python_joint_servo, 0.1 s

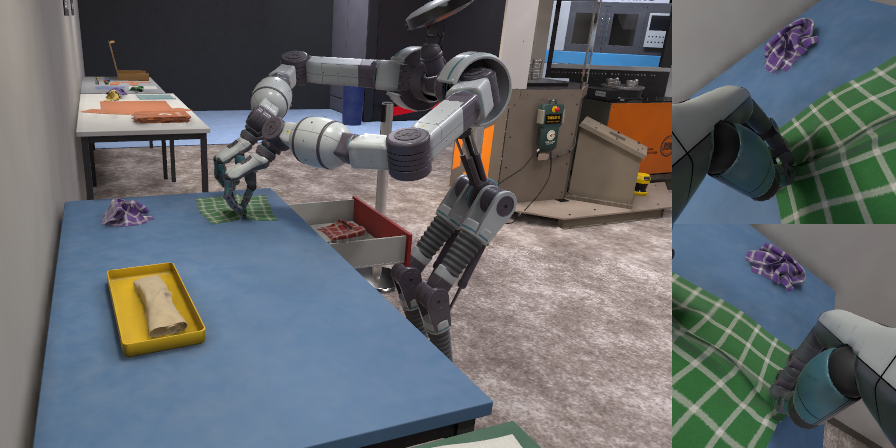R joints 119 41 -112 103 48 -57 78, 799 -133 894, 2 -1 -100, 100 3 2, 0, tips 20 48 151, 31 58 153, 6 56 152. L joints 96 37 -80 100 40 -74 68, 809 87 894, 1 1 -100, -100 -3 -1, 0, tips 22 -51 152, 29 -69 154, 6 -66 153. Torso joints 452. Base. Camera 1183 1773 1433, -36 -87 -33, -93 37 4
right.servo_j([2.080, 0.723, -1.946, 1.798, 0.839, -0.994, 1.361])
right.gripper.move(0.000)
right.move_thumb(0.020, 0.048, 0.151)
right.move_index(0.031, 0.058, 0.153)
right.move_middle(0.006, 0.056, 0.152)
left.servo_j([1.676, 0.651, -1.399, 1.744, 0.694, -1.299, 1.179])
left.gripper.move(0.000)
left.move_thumb(0.022, -0.051, 0.152)
left.move_index(0.029, -0.069, 0.154)
left.move_middle(0.006, -0.066, 0.153)
torso.move(0.452)
base.move(0.000, 0.000, 0.000)

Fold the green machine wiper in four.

right.servo_j([2.094, 0.720, -1.960, 1.797, 0.850, -0.989, 1.364])
right.move_thumb(0.023, 0.068, 0.144)
right.move_index(0.030, 0.048, 0.147)
right.move_middle(0.006, 0.056, 0.151)
left.servo_j([1.686, 0.652, -1.409, 1.743, 0.703, -1.298, 1.181])
left.move_thumb(0.025, -0.076, 0.140)
left.move_index(0.029, -0.049, 0.146)
left.move_middle(0.006, -0.058, 0.149)
torso.move(0.453)
